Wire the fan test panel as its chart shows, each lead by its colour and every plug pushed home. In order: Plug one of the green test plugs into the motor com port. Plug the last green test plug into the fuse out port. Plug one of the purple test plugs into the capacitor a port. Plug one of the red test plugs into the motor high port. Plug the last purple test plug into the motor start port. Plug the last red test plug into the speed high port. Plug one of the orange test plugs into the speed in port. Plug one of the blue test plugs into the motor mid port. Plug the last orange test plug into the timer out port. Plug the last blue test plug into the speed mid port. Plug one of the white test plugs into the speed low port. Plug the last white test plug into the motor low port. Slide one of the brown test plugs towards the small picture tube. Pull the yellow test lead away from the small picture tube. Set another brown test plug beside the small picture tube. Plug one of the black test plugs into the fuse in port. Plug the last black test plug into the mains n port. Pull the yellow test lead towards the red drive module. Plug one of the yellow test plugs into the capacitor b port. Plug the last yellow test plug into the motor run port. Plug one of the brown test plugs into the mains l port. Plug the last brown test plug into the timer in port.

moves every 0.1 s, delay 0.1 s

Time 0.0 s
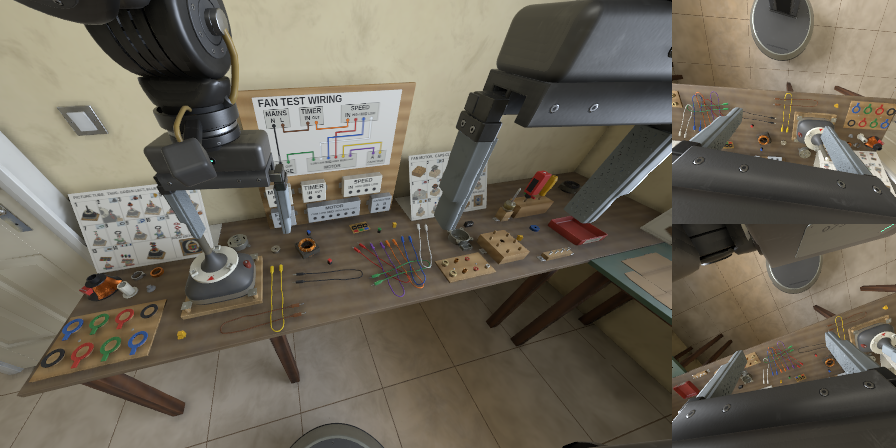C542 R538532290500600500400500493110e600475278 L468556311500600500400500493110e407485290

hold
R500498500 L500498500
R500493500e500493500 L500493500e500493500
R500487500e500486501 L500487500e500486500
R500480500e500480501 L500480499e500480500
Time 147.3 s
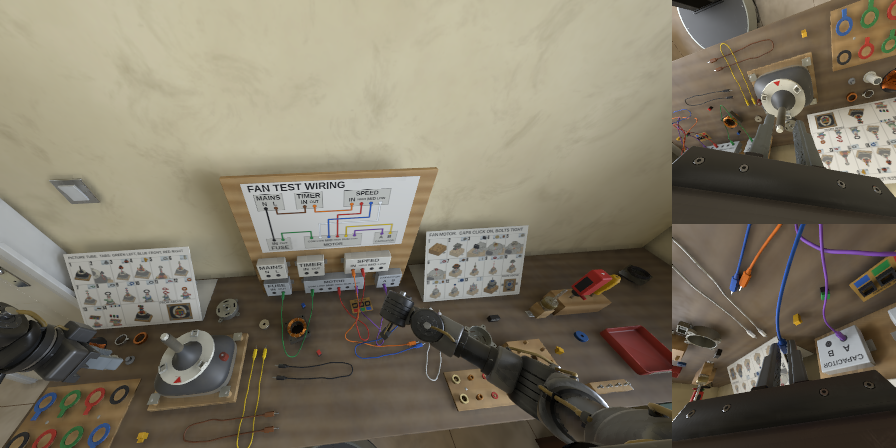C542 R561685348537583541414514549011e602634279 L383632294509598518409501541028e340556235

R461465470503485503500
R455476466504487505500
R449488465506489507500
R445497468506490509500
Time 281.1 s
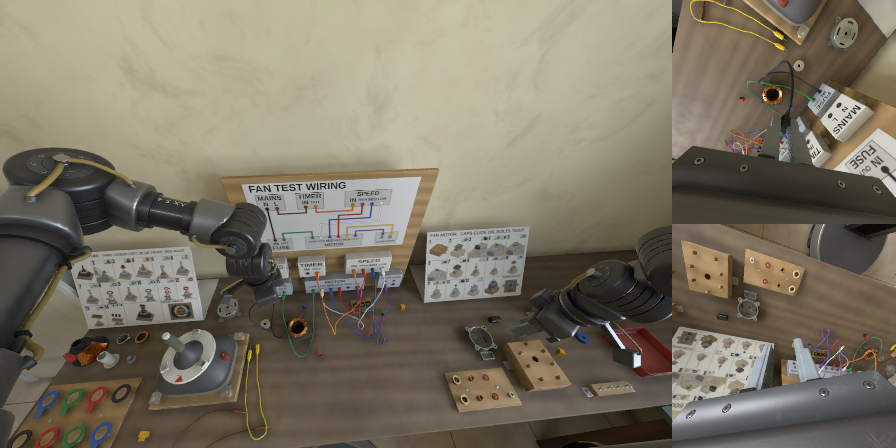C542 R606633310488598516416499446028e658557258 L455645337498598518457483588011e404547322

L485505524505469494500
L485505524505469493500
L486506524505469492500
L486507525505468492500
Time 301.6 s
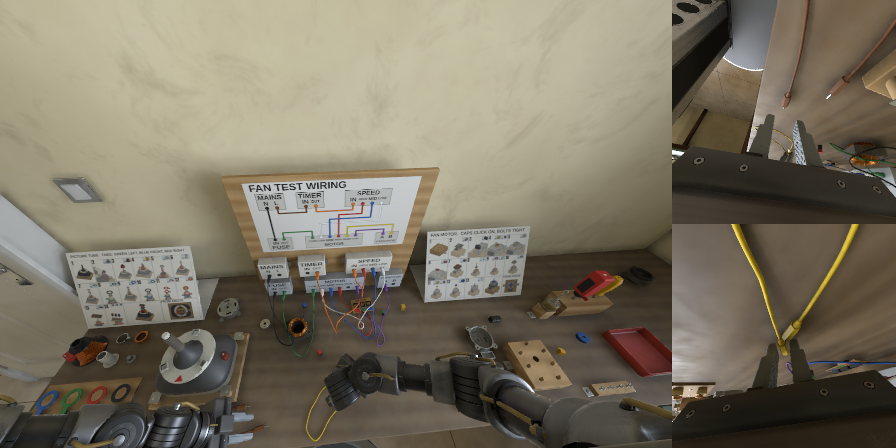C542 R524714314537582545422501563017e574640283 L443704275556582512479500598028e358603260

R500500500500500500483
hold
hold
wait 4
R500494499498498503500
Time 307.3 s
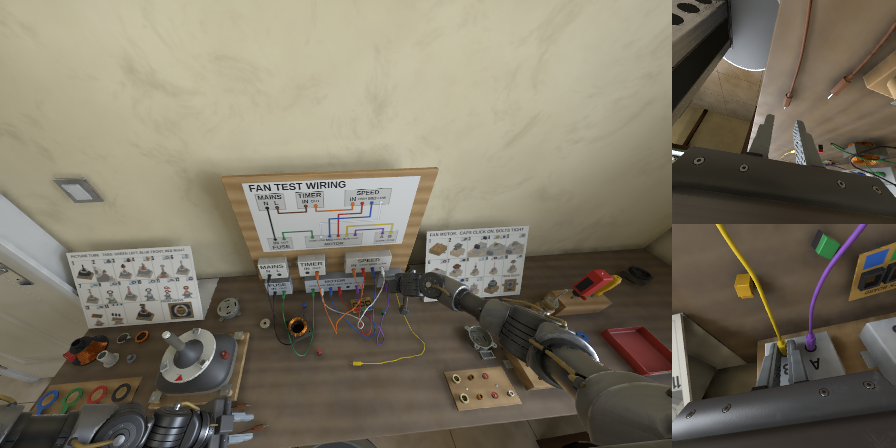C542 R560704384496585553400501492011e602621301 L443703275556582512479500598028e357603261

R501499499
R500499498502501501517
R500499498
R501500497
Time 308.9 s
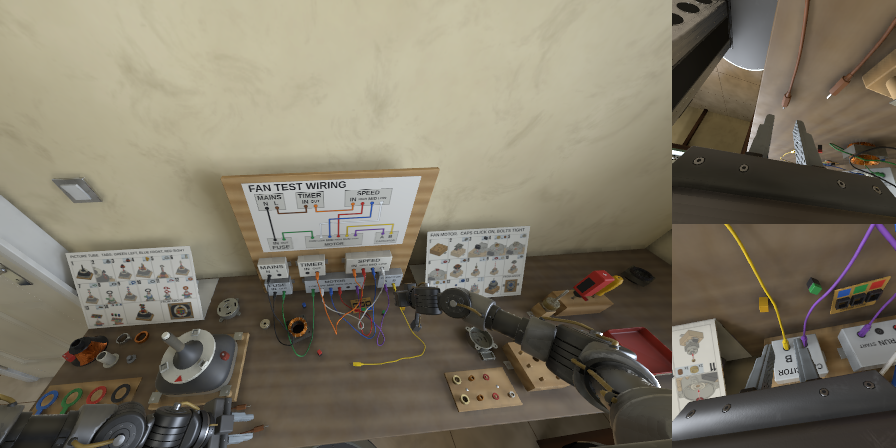C542 R562693365491582556401500484028e618619289 L443704275556582512479500598028e358603260

R498490450501479500500
R493494453501476501500
R489498457501475501500
R484500462500474500500
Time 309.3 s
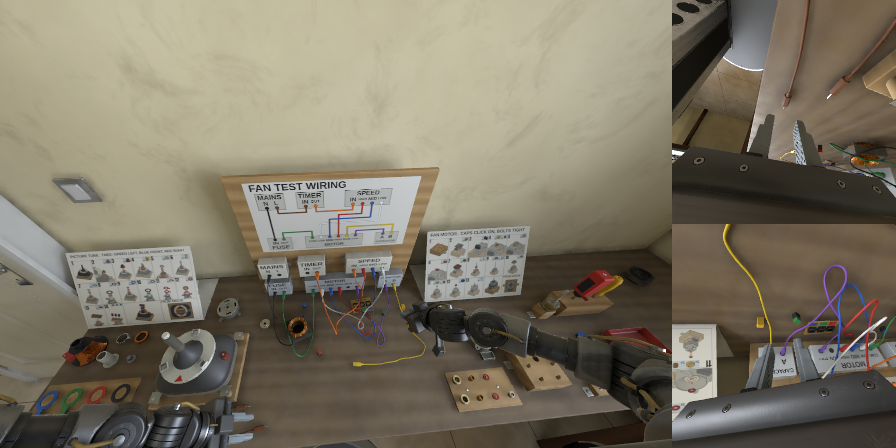C542 R561689345474581553411500455028e632612278 L443704275556582512479500598028e358603260

R481502467500474500500
R476503470500474501500
R474505471500474501500
R470506474500474501500e494501511
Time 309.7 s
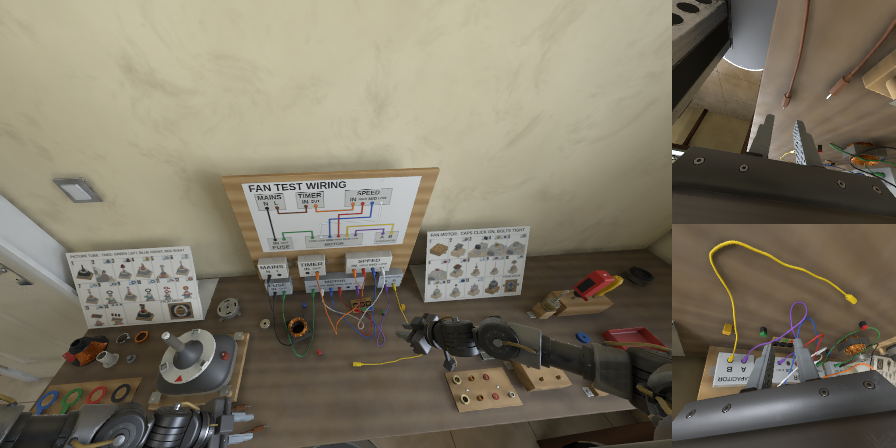C542 R552690331456580540433501426028e635609275 L443704275556582512479500598028e358603260

R468507476500474502500
R465508479501474503500
R463509480501475503500
R461512482501476503500
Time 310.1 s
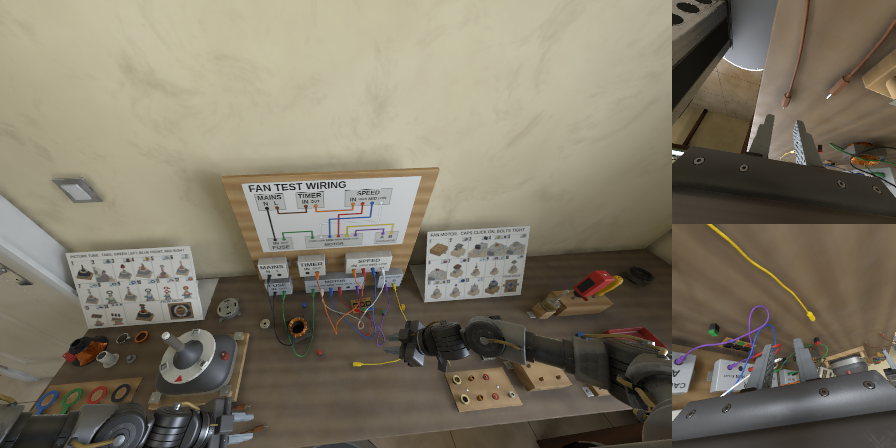C542 R539693322442579522464500407028e631611280 L443704275556582512479500598028e358603260

R460513485501478503500
R466514488501482502500
R473514492500486502500
R483514495500491501500
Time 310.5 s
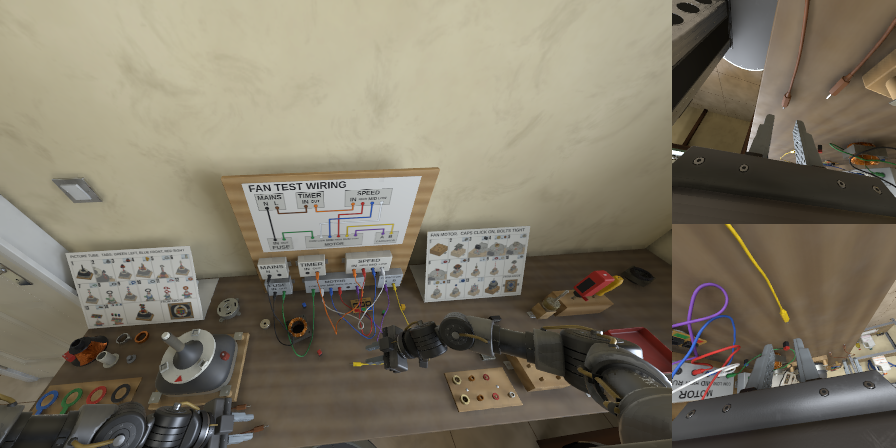C542 R524699316435576506492501400028e621617287 L443704275556582512479500598028e358603260

R491513497500495501500
R496508499
R498504499
hold
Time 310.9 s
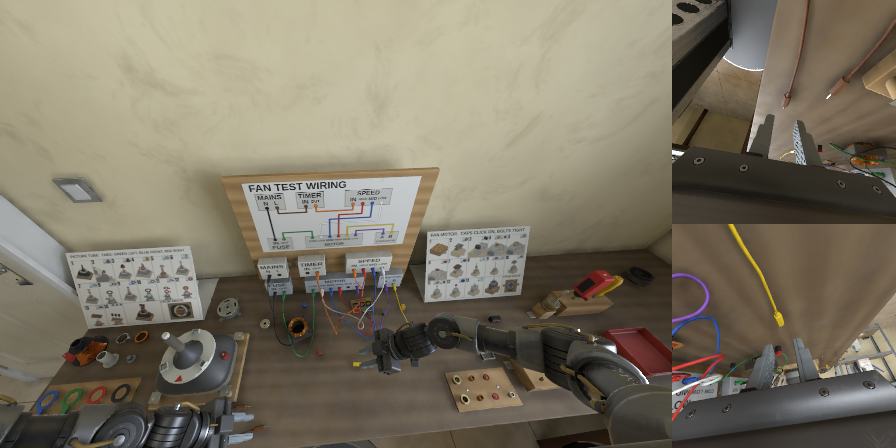C542 R520703315434575501499501400028e615620289 L443704275556582512479500598028e358603260

R500501500
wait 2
R501500500
R500503500
R497508501
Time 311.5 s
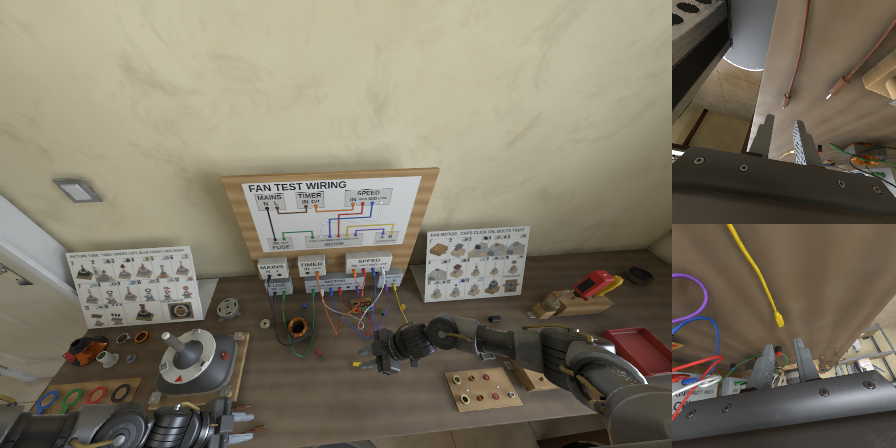C542 R520703315434575501499501400028e615621289 L443704275556582512479500598028e358603260

R494515501
R494521501
R495523500
R497520501500500499500
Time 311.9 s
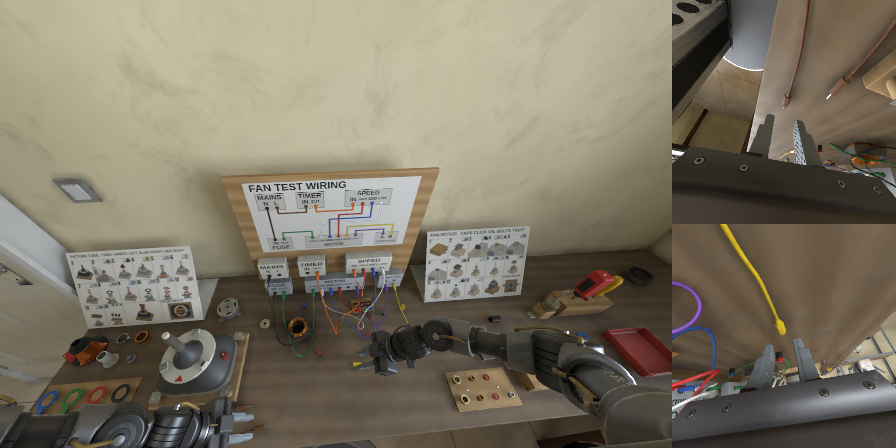C542 R518709315434575501499500400028e611624289 L443704275556582512479500598028e358603260

R498513500
R500507500
R500503500
hold
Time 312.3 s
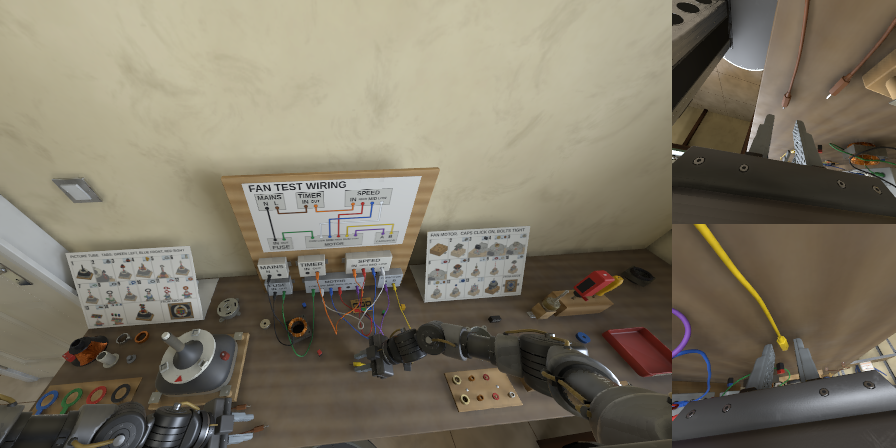C542 R517715315435576501499500400028e607626289 L443704275556582512479500598028e358603260

hold
R501500500500500500472
hold
hold
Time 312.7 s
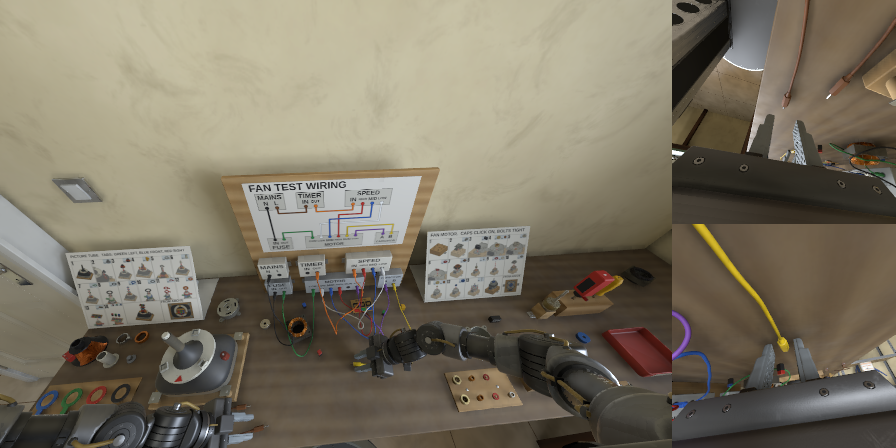C542 R518715316435576501499500400027e607626289 L443704275556582512479500598028e358603260

hold
hold
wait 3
R500493500499503499500
R499484501498507497500e508493502
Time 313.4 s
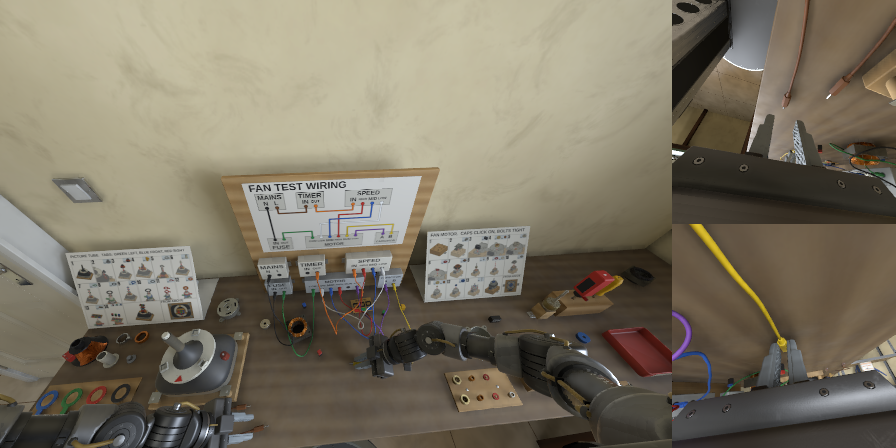C542 R518715316435576501499500400011e607626289 L443704275556582512479500598028e358603260

R496471503497512494500
R493462506496516492500
R490455510496520491500
R486452513497523492500
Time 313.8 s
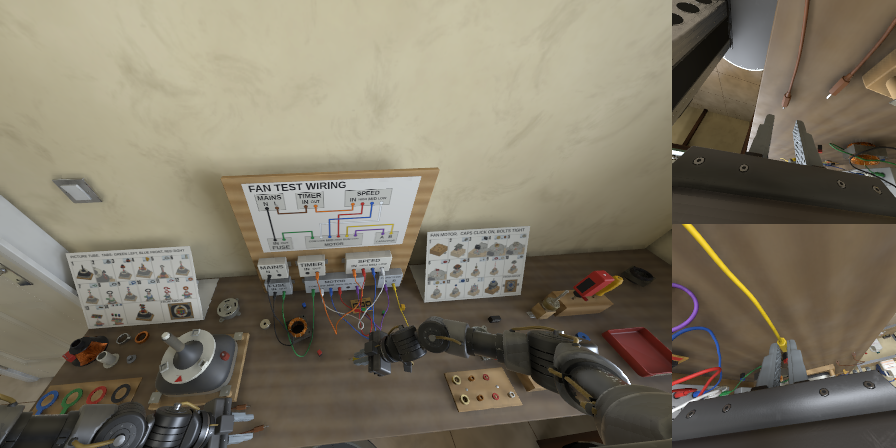C542 R516705317441581508483497401011e610623290 L443704275556582512479500598028e358604260

R484452516499524492500
R484455521502525493500
R485459527505525494500
R486464531508525496500e466497526
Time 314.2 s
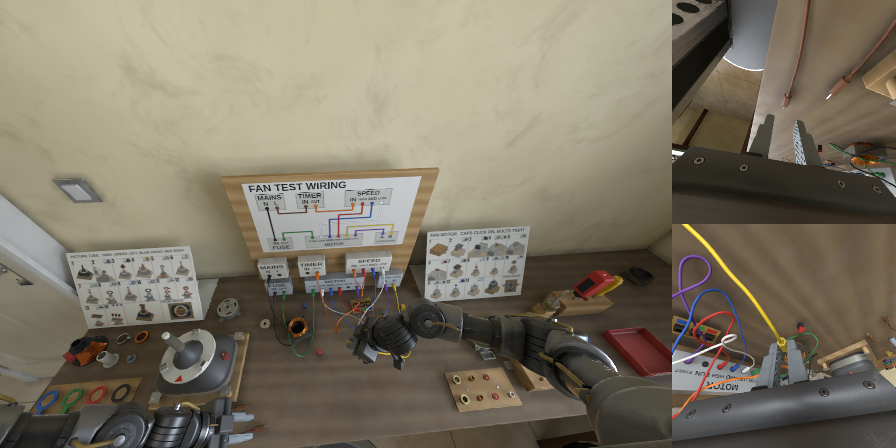C542 R511686323456586524452499412011e606621296 L443704275556582512479500598028e358603260

R490471538510525498500
R493482541510525499500
R496495543509527501500e478502507
R498507541507528503500e485499509
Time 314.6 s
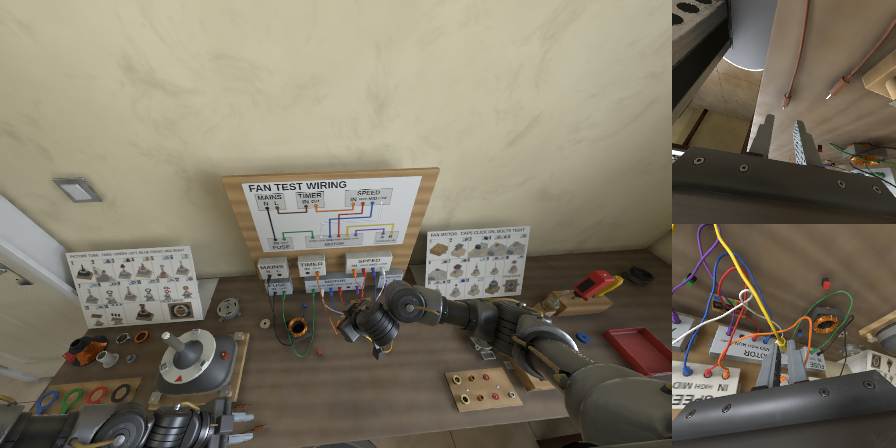C542 R507674338471583547425511435011e593621304 L443704275556582512479500598028e358603260

R501518537505528506500
R502524535504527508500
R506528536503524509500
R510530538502521508500
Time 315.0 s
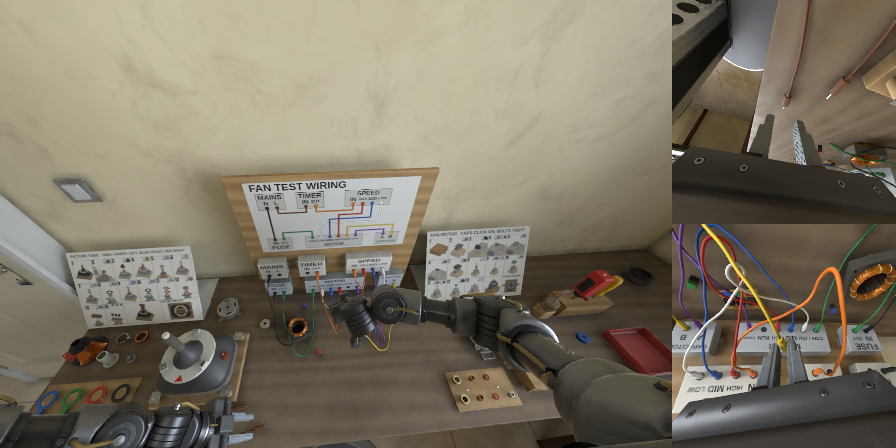C542 R506679353487578562405509470011e586620308 L443704275556582512479500598028e358603260

R515526536502515506500
R515520531501509504500
R514513523501504502500e499495504
R510509515
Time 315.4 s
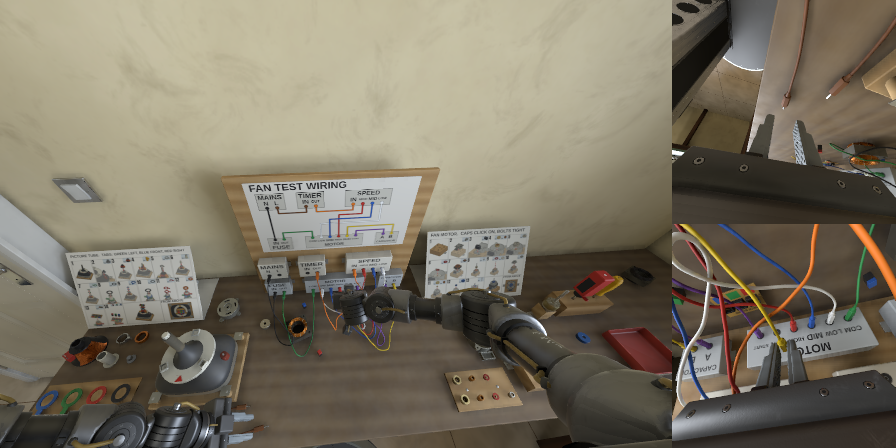C542 R511690368495575566400501492011e582619310 L443704275556582512479500598028e358603260

R506504508
R503503503
hold
hold
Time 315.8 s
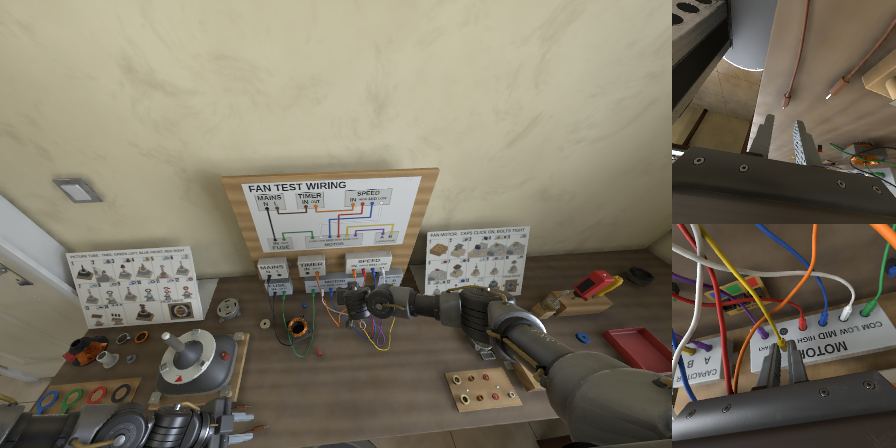C542 R514692372496575566400500493011e582618311 L443704275556582512479500598028e358604260

R500500500
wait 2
R500504500
R500508501
R500514501
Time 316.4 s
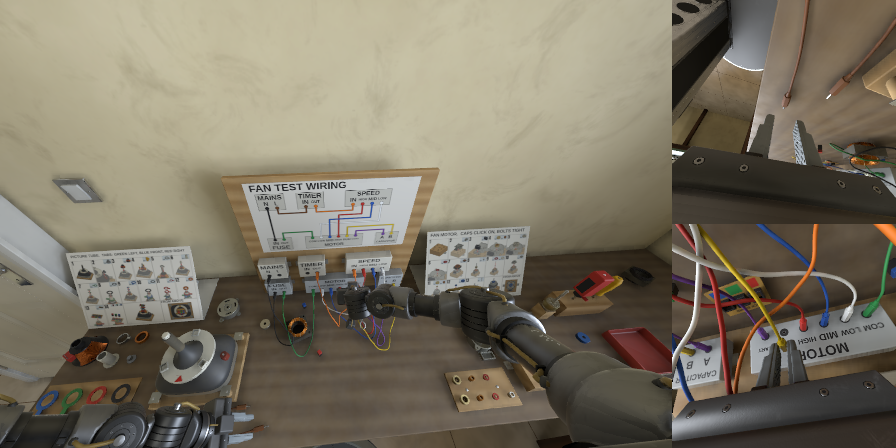C542 R514693372496575566400500493011e582618311 L443704275556582512479500598028e358604260

R500519502
R500521503
R500518504
R500511505
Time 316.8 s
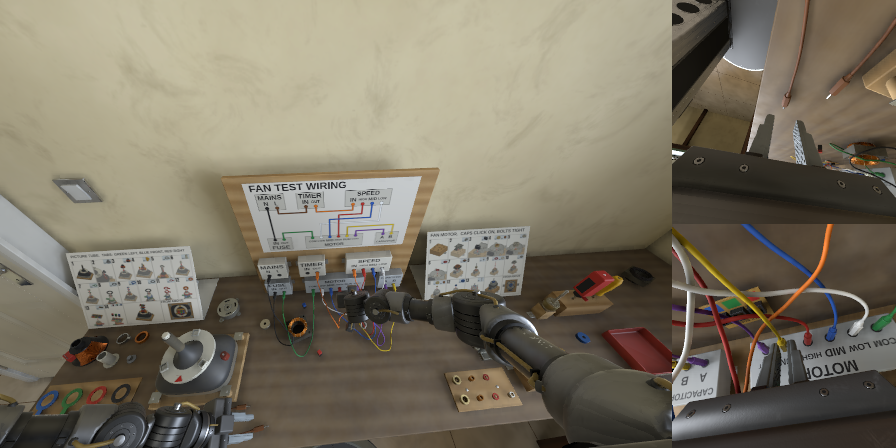C542 R514701373496575566400500493011e578620310 L443704275556582512479500598028e358604260

R500506506
R500502507
R499501508
R499500511
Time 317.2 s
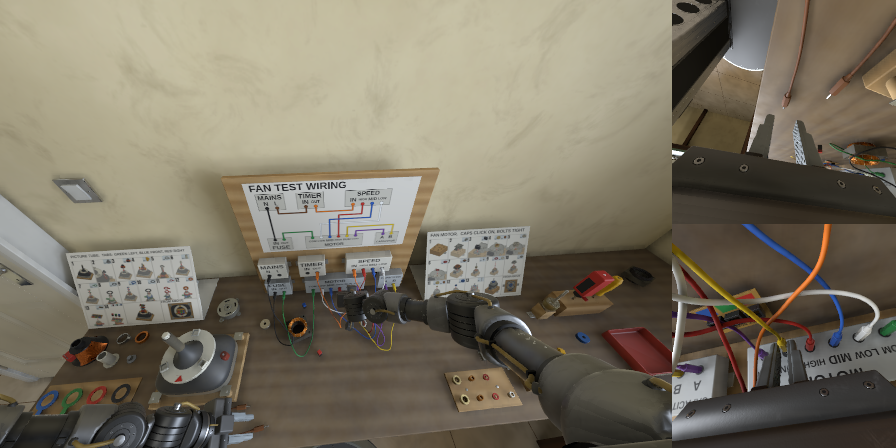C542 R514703376496575566400500493011e575621310 L443704275556582512479500598028e358604260

R499499514e492495506
R499500517
R499499518
R500499518
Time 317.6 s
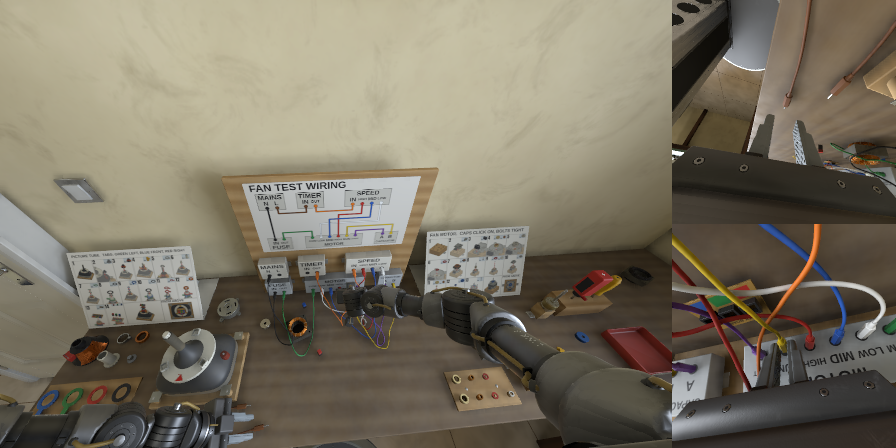C542 R513703380496576565400500493011e573620312 L443704275556582512479500598028e358604261

R500500513
hold
hold
R500500507
R500500503
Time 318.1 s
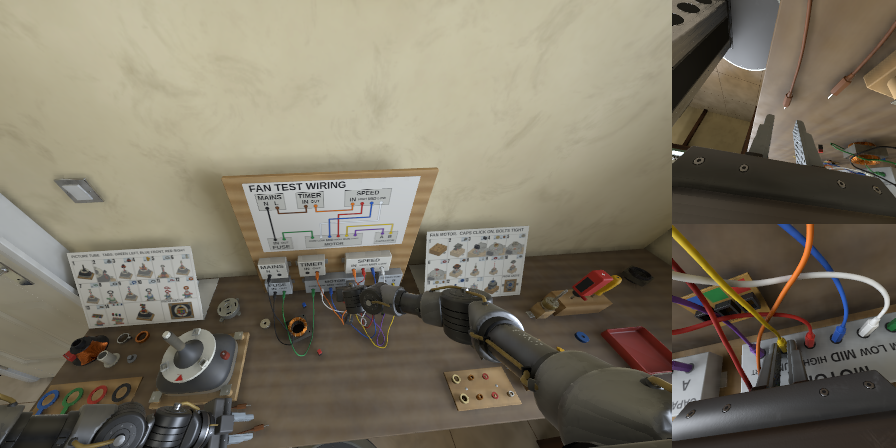C542 R513703381496576565400500493011e572620313 L443704275556582512479500598028e357604261

R500500500
R500500498501500500517
hold
hold
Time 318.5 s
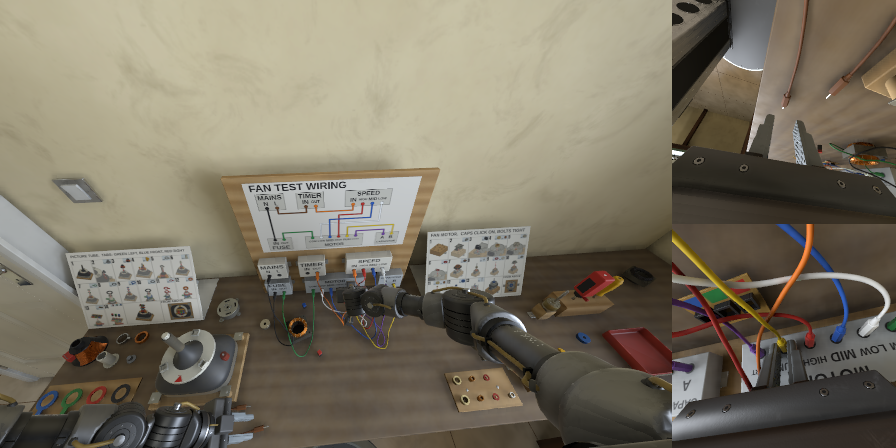C542 R513703379496575566400500493011e573620311 L443704275556582512479500598028e358603260

hold
R501500499
R501500500
hold
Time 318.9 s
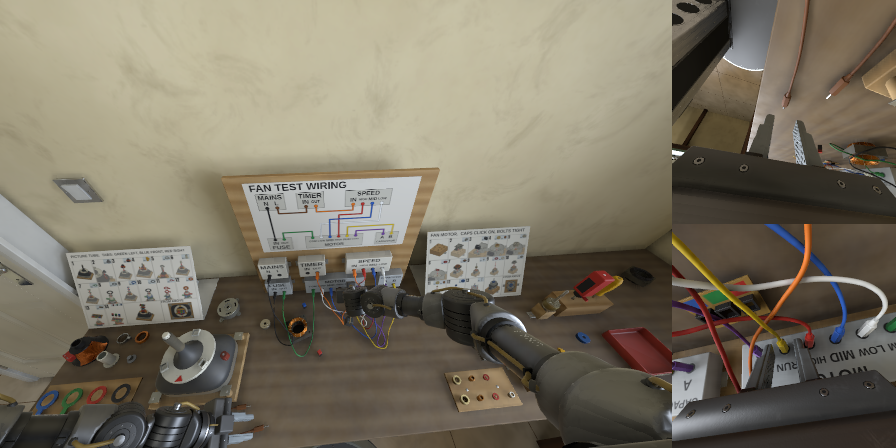C542 R513703379496575566400500493028e573620311 L443704275556582512479500598028e358603260

hold
R500500499500500500492
R500500498500500500472
hold
hold
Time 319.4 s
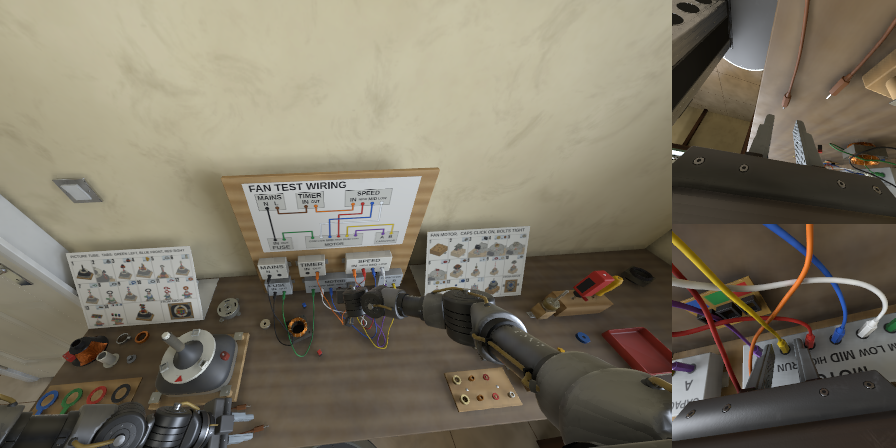C542 R513703379496575566400500493024e573620311 L443704275556582512479500598028e358603260

hold
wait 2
R501500504
R500500508499499500500
R500500510
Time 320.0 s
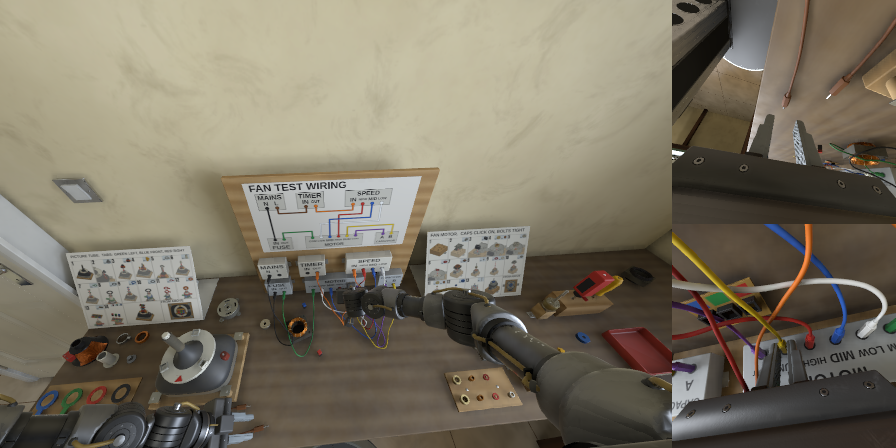C542 R513703379496575566400500493011e573620311 L443704275556582512479500598028e358604260

R500500512
R500500513
hold
R500500513502501501500
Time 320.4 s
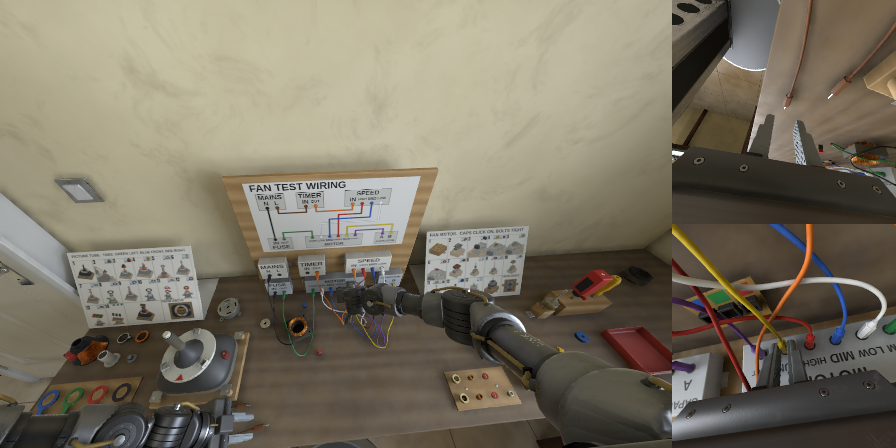C542 R513703380495577564400501492011e573620312 L443704275556582512479500598028e358604262

hold
hold
R500500507
R501500502
R501500500
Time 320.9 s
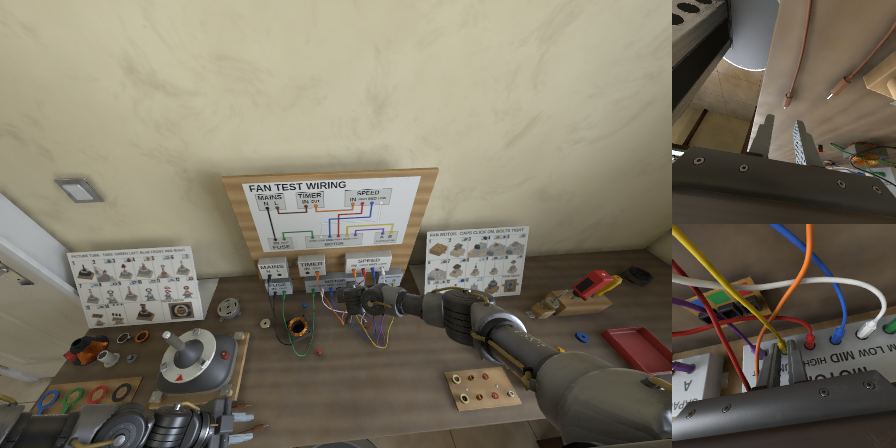C542 R513703379495576564400500492011e573620312 L443704275556582512479500598028e358604261

R501500498501500500517
hold
R501500498
hold
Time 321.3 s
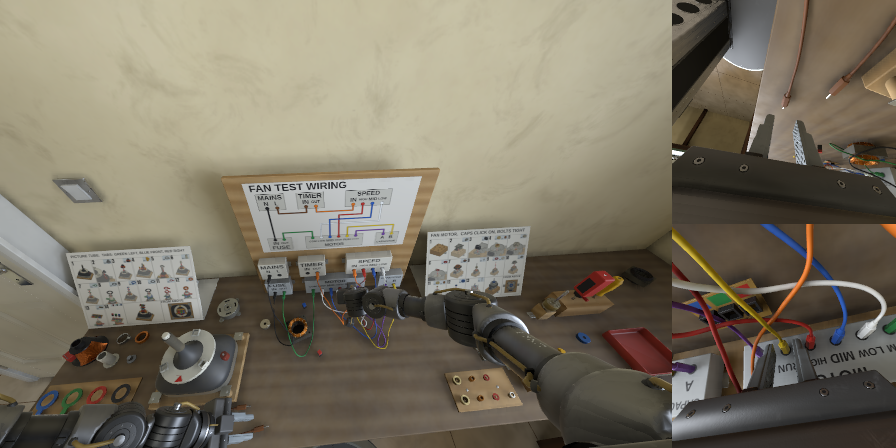C542 R514703378495576565400500492025e574620311 L443704275556582512479500598028e358603260

hold
R499500500
hold
hold
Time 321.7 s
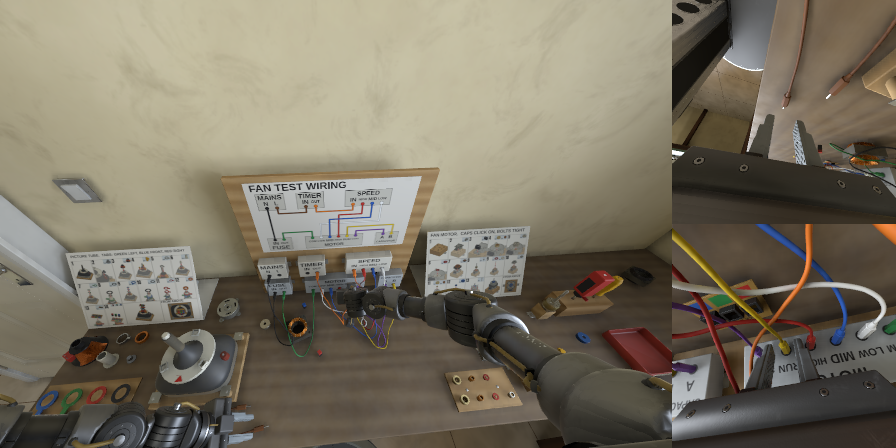C542 R514703378495576565400500492028e574620310 L443704275556582512479500598028e358603260

hold
R500493496500500500491
R500486491e511495503
R500476486e518493503
R499469482e520494501
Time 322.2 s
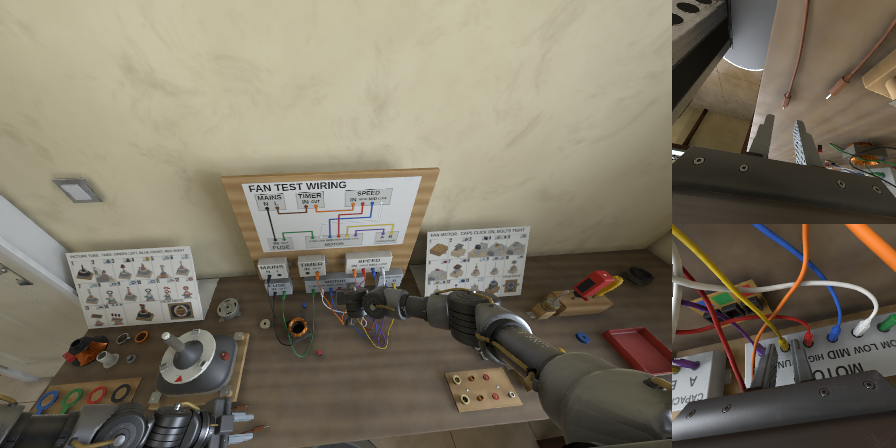C542 R514701376495576565400500492019e577620311 L443704275556582512479500598028e358603260

R498464479e520497498
R498463480e518499496
R498462480e515503493
R498462481e511508489
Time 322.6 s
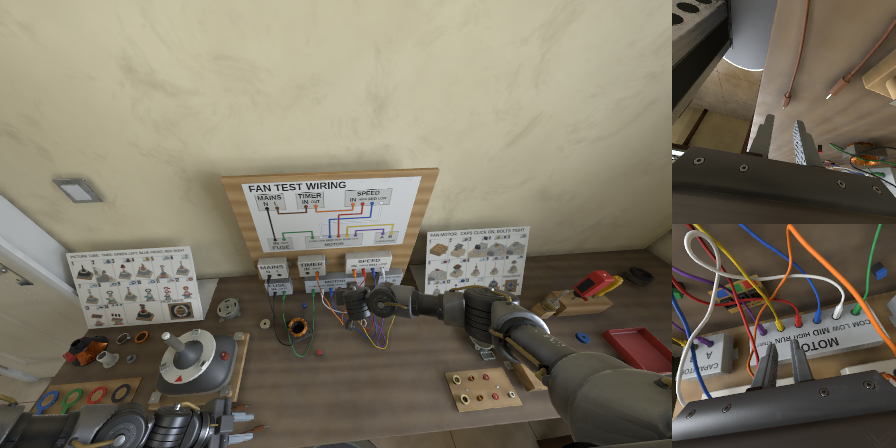C542 R513687368495576565400500492019e584618311 L443704275556582512479500598028e358604260

R499462482
R499465483
R500472486
R500480490
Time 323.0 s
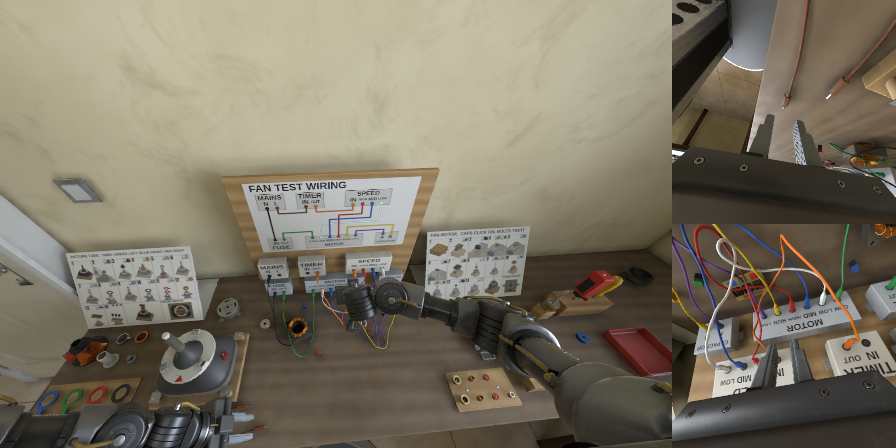C542 R512672361495576565400500492019e588623304 L443704275556582512479500598028e358604260

R500489494
R500495497
hold
hold
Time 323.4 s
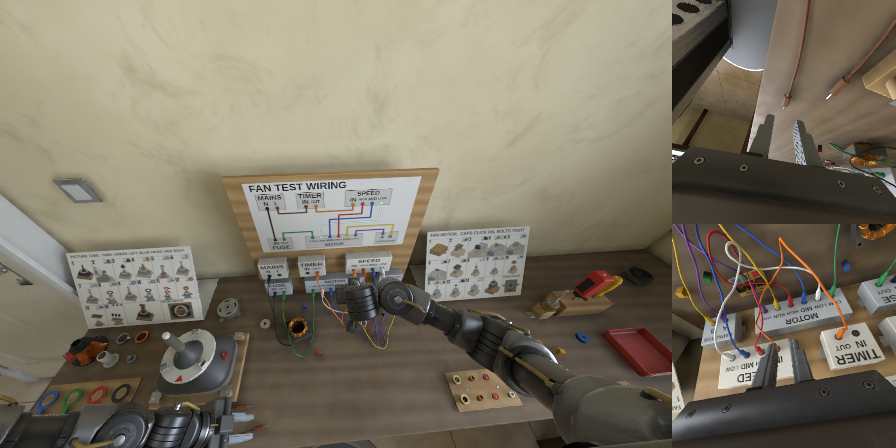C542 R512666358495576565400500492019e586629299 L443704275556582512479500598028e358604260

hold
L502505500
L505511501
L507518501
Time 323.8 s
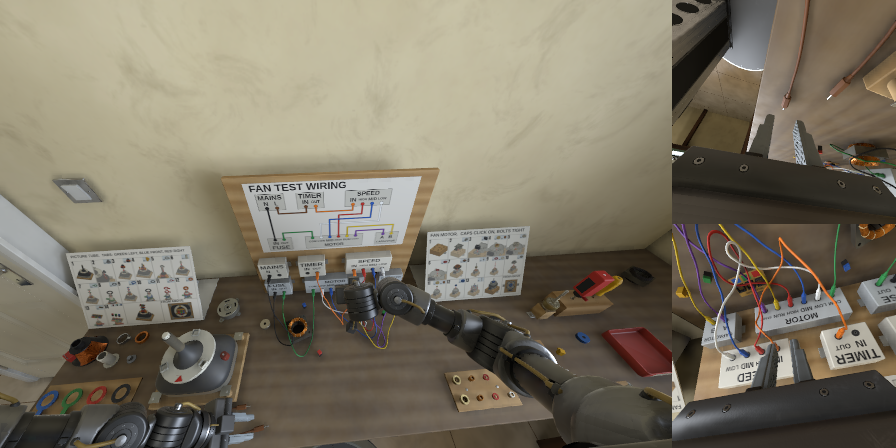C542 R512666358495576565400500492019e586629298 L443704275556582512479500598028e358604260

L507522501
L505521500
L503517501e509511504
L500510500e505506503
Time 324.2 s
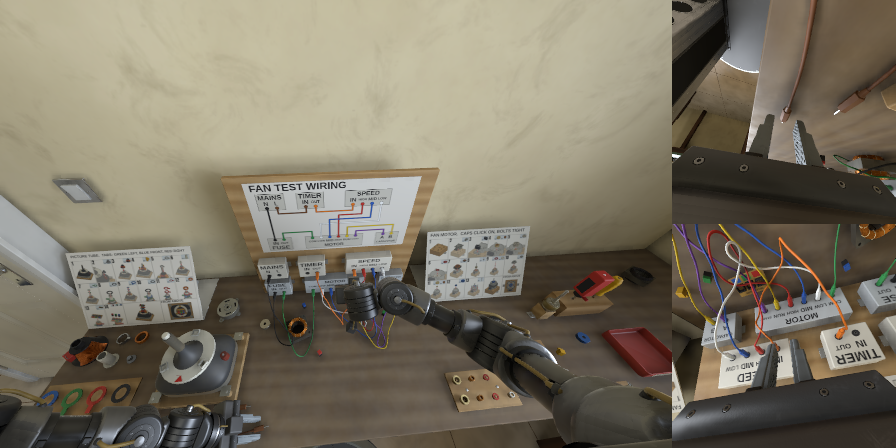C542 R512666358495576565400500492019e586629298 L446712275556582512479500598028e363610261

L500505500e502503501
Le501501500
hold
hold
L500500500500500500472
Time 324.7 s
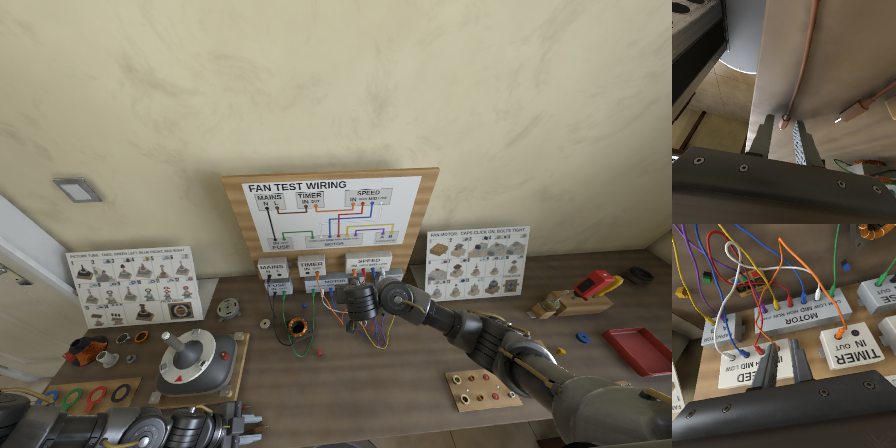C542 R512666358495576565400500492019e586629298 L446715275556582512479500598028e364611262

hold
hold
hold
hold
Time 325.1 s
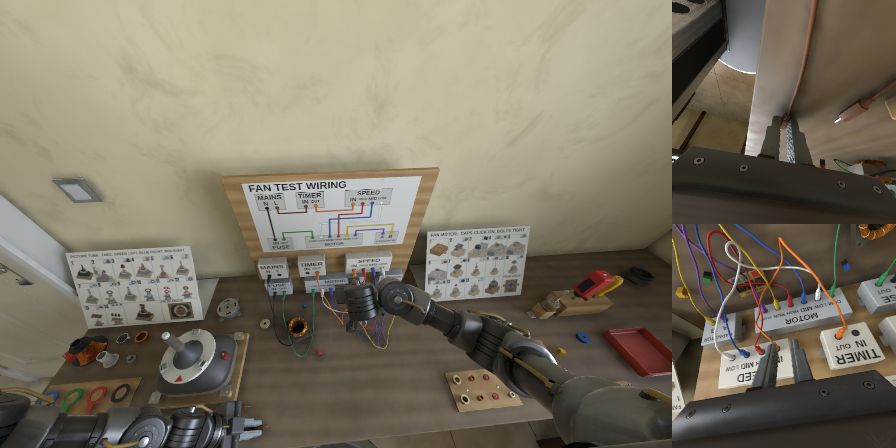C542 R512666358495576565400500492019e586629298 L446715275556582512479500598011e364612262

hold
R506497506500499502509 L501492499498497501500
R513494514501497503500 L503484499494493503500
R524489522501494505500e528489502 L510475498489489506500
R533486528501492506500e536485501 L520470498486485508500
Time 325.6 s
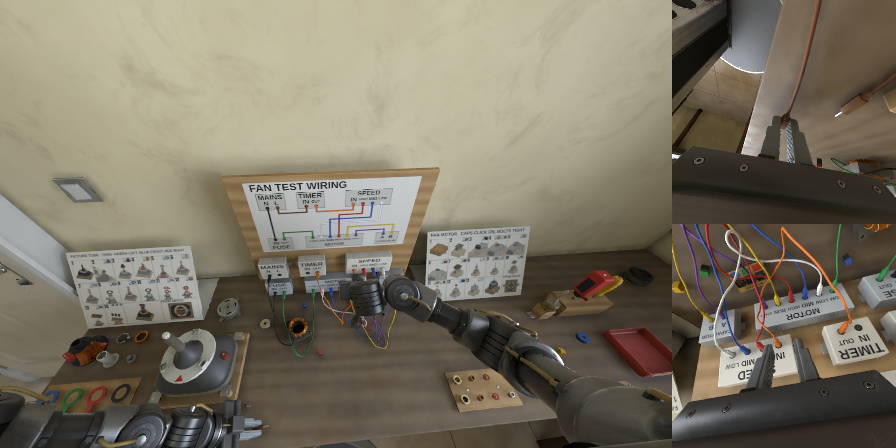C542 R516664361491575566401498489028e589628298 L447711275553584511473505596011e363610262

R543483530500490507500e542482498 L531466499484481510500
R548481527499489506500e543477499 L536465500483480512500
R549480517497489503500e541473501 L535464504485481511500
R547482507495490500500 L530464507487482510500
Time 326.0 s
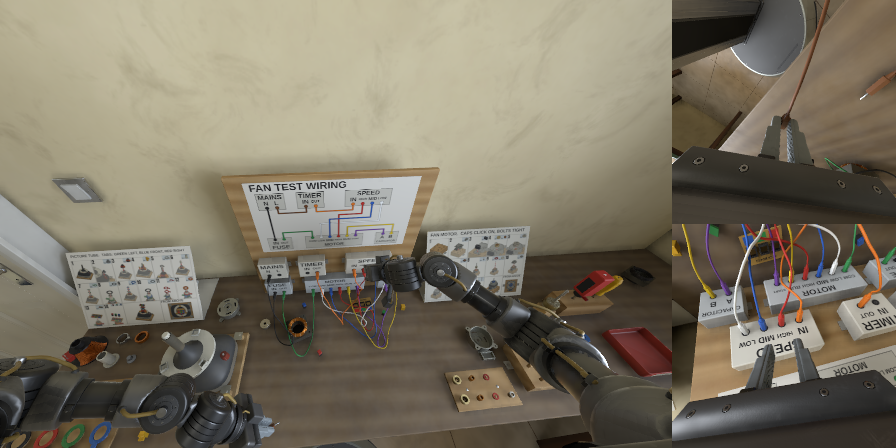C542 R533657372476574563404489476028e605621298 L459697274539592503448519583011e368610273

R546484493493490497500 L526462511489483509500
R547484480491491495500 L524457516491483509500
R548484468489491492500e539454503 L521452524493483508500
R547485460487492490500e541442505 L517450531496484505500
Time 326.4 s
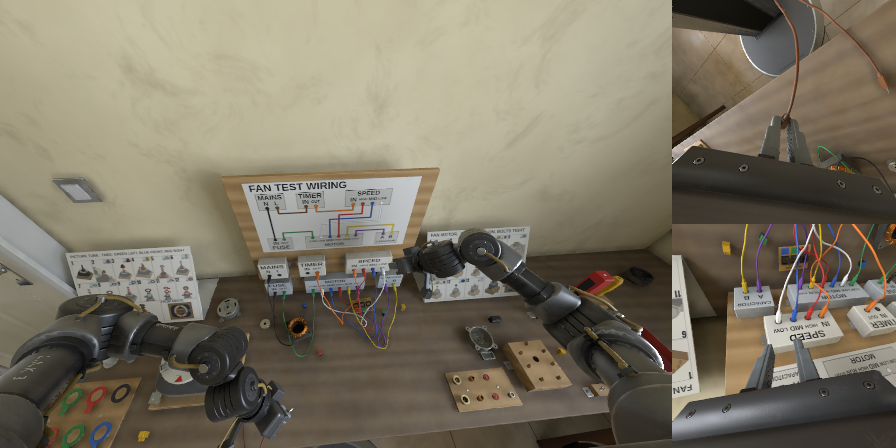C542 R552650368471581551407490464028e620609298 L469681279528596499427522565011e389605299

R546486454487493490500e540436501 L511451539500485501500
R542487450488494490500e537439494 L503455546503487498500
R541486448489494491500e532443487 L494462552504488496500
R540486449490494492500e530447480 L487470556505489496500
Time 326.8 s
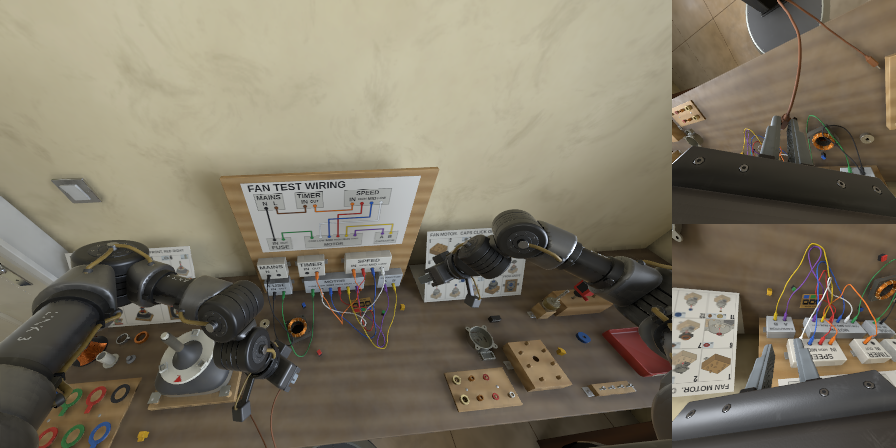C542 R570644349479591535410496456028e635585297 L472661296527596505415522549011e398586315

R541486450491495493500e529451473 L482478559506488498500
R543487451492495495500e526461465 L479485561507487500500
R544487453493496496500e526473457 L475492561509485502500e483493491
R543487454495496496500 L472498559511483505500
